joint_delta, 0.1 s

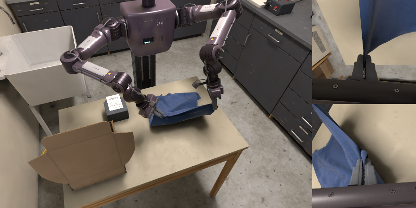R joints 80 54 -83 99 -53 13 101, 546 -102 927, 18 63 -75, 64 -66 -40, 3. L joints 120 26 -127 92 -61 6 45, 607 165 954, 35 7 -93, -89 34 -31, 3. Torso joints 683. Base. Camera 1176 -356 1759, -63 23 -74, 33 94 0

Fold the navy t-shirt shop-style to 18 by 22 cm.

R482471499453517486533502 L462485490449540479450497 T499 B500500500
